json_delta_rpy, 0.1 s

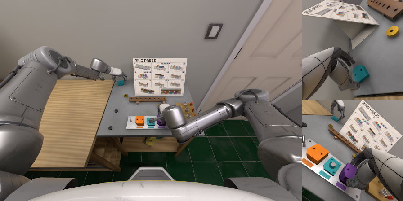R 449 -63 66, 0 1 -100, 100 6 0, 43, tips 14 21 134, 26 80 135, 8 80 135, -11 47 60. L 838 272 44, 33 10 -94, -30 95 0, 61, tips 12 -12 134, 26 -89 135, 7 -89 135, -11 -43 71. Base. Head 0 50. Camera 134 1 607, 64 0 -77, 0 -100 0

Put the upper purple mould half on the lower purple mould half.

{"right": {"position": {"x": -0.6, "y": -0.3, "z": -1.2}, "grip": 0.27}}
